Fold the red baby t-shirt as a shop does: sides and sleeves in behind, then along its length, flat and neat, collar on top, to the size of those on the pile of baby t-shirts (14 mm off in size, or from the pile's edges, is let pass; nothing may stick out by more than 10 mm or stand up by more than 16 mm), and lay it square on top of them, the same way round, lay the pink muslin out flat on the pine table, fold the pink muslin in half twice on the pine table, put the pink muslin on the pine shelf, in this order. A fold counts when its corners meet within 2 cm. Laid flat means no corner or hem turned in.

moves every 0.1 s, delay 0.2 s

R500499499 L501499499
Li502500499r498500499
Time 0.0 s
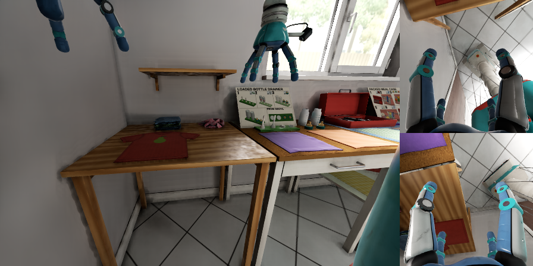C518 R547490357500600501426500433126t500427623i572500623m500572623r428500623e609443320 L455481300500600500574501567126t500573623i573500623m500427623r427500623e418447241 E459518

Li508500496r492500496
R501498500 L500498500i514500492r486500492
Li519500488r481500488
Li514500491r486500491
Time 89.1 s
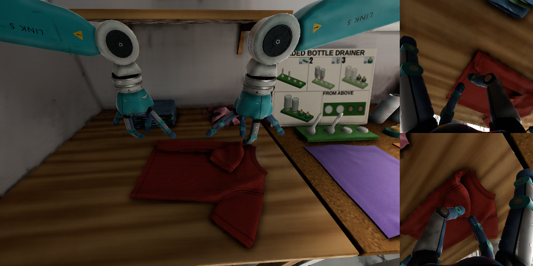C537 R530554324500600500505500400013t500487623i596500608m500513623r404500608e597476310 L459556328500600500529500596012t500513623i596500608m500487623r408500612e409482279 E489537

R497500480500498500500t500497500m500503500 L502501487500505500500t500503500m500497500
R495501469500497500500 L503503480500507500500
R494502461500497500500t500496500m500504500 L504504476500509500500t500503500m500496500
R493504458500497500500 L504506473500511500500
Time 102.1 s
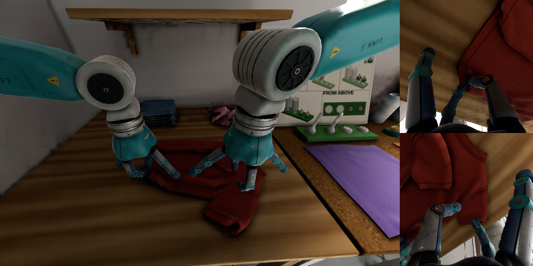C537 R520559295500600500508500400032t500477623i596500609m500522623r404500608e588485311 L466567303500600500525500597000t500508621i575500622m500494620r417500619e403491274 E489537

R497508478500493500500 L500501494500512500500
R498507484500495500500m500501500 L501501495500509500500
R499504490
R500500496500499500500 L500499499500502500500
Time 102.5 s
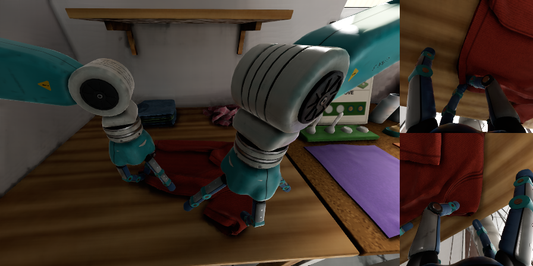C537 R519562284500600500520500402039t500474624i596500609m500526623r404500608e583490311 L466568301500600500544500590000t500508621i575500622m500494620r417500619e402490274 E489537

hold
hold
hold
hold
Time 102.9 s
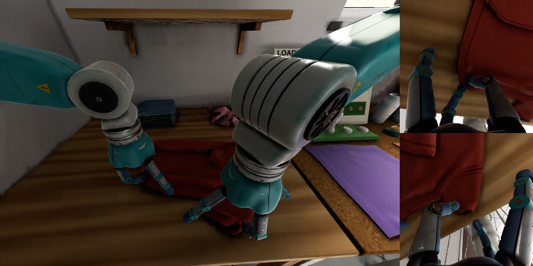C537 R518564282500600500522500403040t500474624i596500609m500527623r404500608e582491311 L466569300500600500549500587000t500508621i575500622m500494620r417500619e402491274 E489537

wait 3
R499503498500501500500t500498500m500501500
R497508496500503500500t500497500m500503500
R497511495500504500500
R498510495500503500500
R499505497
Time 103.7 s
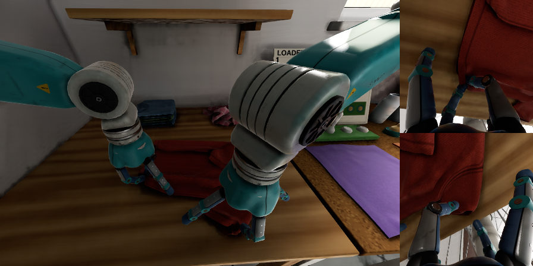C537 R518566281500600500521500402042t500472624i596500609m500528623r404500608e581493310 L466569300500600500549500587000t500508621i575500622m500494620r417500619e402491274 E489537

Re498498501
hold
hold
hold
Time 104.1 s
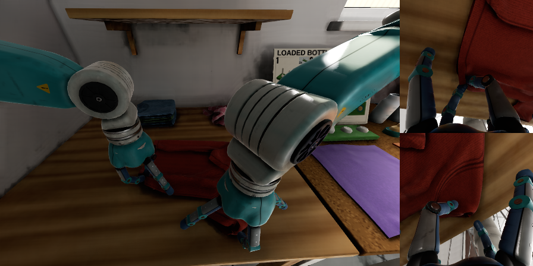C537 R517569280500600500518500402045t500471624i596500609m500529623r404500608e580495309 L466569300500600500549500587000t500508621i575500622m500494620r417500619e402491274 E489537

R500500499
R500502500
R500504500
R500504499
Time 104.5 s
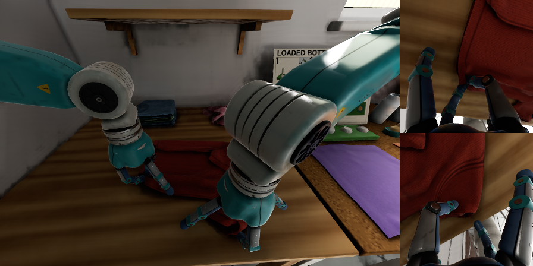C537 R517569280500600500518500402045t500471624i596500609m500529623r404500608e580495309 L466569300500600500549500587000t500508621i575500622m500494620r417500619e402491274 E489537

R500505499
R500505499
R500505500
R500504500500501500500
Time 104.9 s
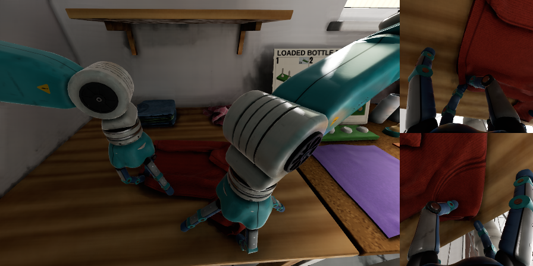C537 R517572280500600500518500402045t500471624i596500609m500529623r404500608e580497309 L466569300500600500549500587000t500508621i575500622m500494620r417500619e402491274 E489537

R500503499
R500502499
hold
hold
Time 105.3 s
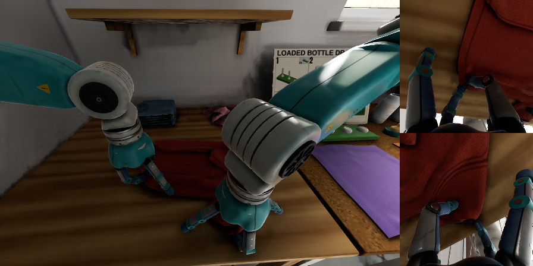C537 R517574280500600500517500401045t500471623i596500609m500529623r404500608e580498308 L466569300500600500549500587000t500507621i575500622m500494620r417500619e402491274 E489537

Rt500499500
hold
Rt500502500m500497500
Rt500504499i500500501m500493498r501500501
R500500500t500501501m500498500r500500501
Rt500503501m500497500
R500500501t500505499m500492498r502500501
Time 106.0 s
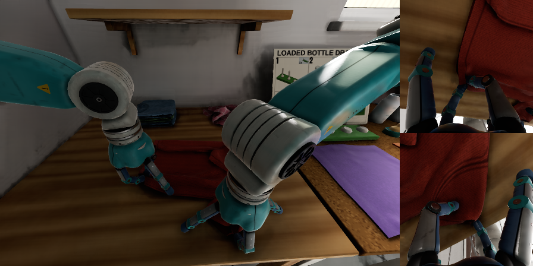C537 R517574281500600501517501401039t500474622i597500608m500526622r404500608e580498308 L466569300500600500549500587000t500507621i575500622m500494620r417500619e402491274 E489537

Rt500513495i498500502m500480492r503500503
R501500500t500519491i496500503m500472485r505500504
R500500500t500516492i494500505r505500504
R500499501t500510495i494500504m500487493r506500504
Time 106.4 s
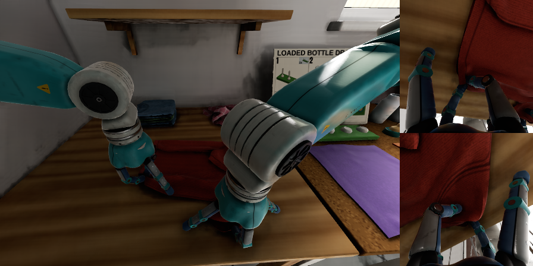C537 R517575281500600500517500401017t500483620i593500611m500513618r407500612e580498308 L466569300500600500549500587000t500507621i575500622m500494620r417500619e402491274 E489537

R500498501t500507498i495500504m500492497r505500504
R500498502t500508497i495500503m500491496r505500503
Rt500510496i495500503m500489495r505500503
R500499501t500513494i497500502m500486493r503500502
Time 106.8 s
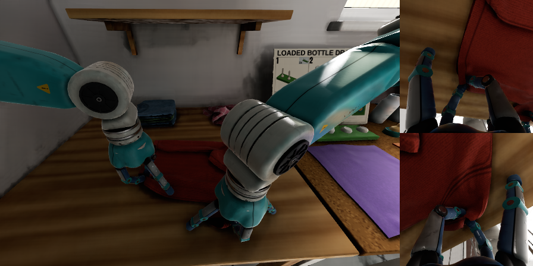C537 R517575282500600500517500401001t500490618i587500616m500504615r413500616e580498308 L466569300500600500549500587000t500507621i575500622m500494620r417500619e402491274 E489537

R500499501t500514493i496500502m500485492r504500502
R500499501t500515492m500484491
R500499502m500483490
Rt500516491i497500502m500482489r503500501
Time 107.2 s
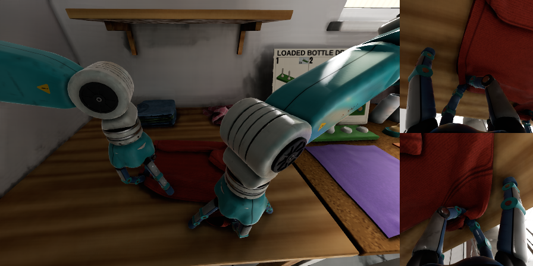C537 R517575282500600500517500402000t500491620i582500619m500503617r419500619e580498308 L466569300500600500549500587000t500507621i575500622m500494620r417500619e402491274 E489537

R500500501t500516490i496500502m500482488r503500501
Ri497500501r503500502
Ri499500500m500481486r503500501
Ri499500500
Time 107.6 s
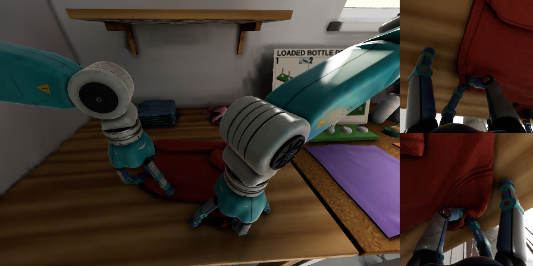C537 R517574283500600500517500401000t500491621i577500621m500504619r423500621e580498308 L466569300500600500549500587000t500507621i575500622m500494620r417500619e402491274 E489537

Ri499500501
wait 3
Ri501500499
hold
Ri501500499
R502499498i499500500 L500500498500502500500
R505498494500499500500 L500501496500504500500
R509495491 L500502494500507500500
